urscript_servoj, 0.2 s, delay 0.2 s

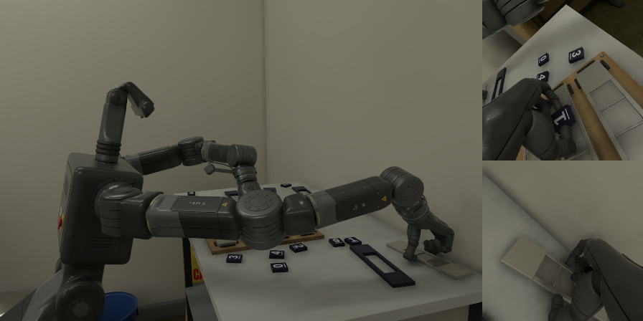R joints 104 48 -69 33 81 -65 -14, 700 -551 -1, 0 0 -100, 100 -6 0, 31, tips 15 15 109, 16 79 109, 6 44 74, -10 40 66, -22 40 59. L joints 114 -4 -88 81 110 -58 -19, 412 -222 16, 0 0 -100, 19 98 0, 15, tips 18 -26 107, 18 -67 108, 6 -45 63, -10 -42 56, -22 -42 51. Torso joints 134. Base. Camera -47 -1084 404, 45 88 -19, 89 -46 -3
servoj([1.8179, 0.8336, -1.2064, 0.5714, 1.4107, -1.1394, -0.2494]) # right
rq_move(173) # right
set_thumb([0.015, 0.015, 0.109]) # right
set_index([0.016, 0.079, 0.109]) # right
set_middle([0.006, 0.044, 0.074]) # right
set_ring([-0.010, 0.040, 0.066]) # right
set_little([-0.022, 0.040, 0.059]) # right
servoj([1.9866, -0.0734, -1.5290, 1.4101, 1.9244, -1.0048, -0.3267]) # left
rq_move(216) # left
set_thumb([0.018, -0.026, 0.107]) # left
set_index([0.018, -0.067, 0.108]) # left
set_middle([0.006, -0.045, 0.063]) # left
set_ring([-0.010, -0.042, 0.056]) # left
set_little([-0.022, -0.042, 0.051]) # left
set_torso([0.134])
set_base([0.000, 0.000, 0.0000])

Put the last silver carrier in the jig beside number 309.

servoj([1.8165, 0.8360, -1.2058, 0.5773, 1.4107, -1.1372, -0.2460]) # right
rq_move(219) # right
set_thumb([0.016, 0.021, 0.107]) # right
set_index([0.017, 0.072, 0.107]) # right
set_middle([0.006, 0.044, 0.072]) # right
set_ring([-0.010, 0.040, 0.064]) # right
set_little([-0.021, 0.040, 0.058]) # right
servoj([2.0045, -0.0687, -1.5134, 1.4106, 1.9329, -1.0218, -0.3132]) # left
rq_move(200) # left
set_thumb([0.017, -0.022, 0.107]) # left
set_index([0.018, -0.071, 0.108]) # left
set_ring([-0.010, -0.043, 0.056]) # left
set_little([-0.022, -0.041, 0.051]) # left
set_base([0.000, 0.000, -0.0002])
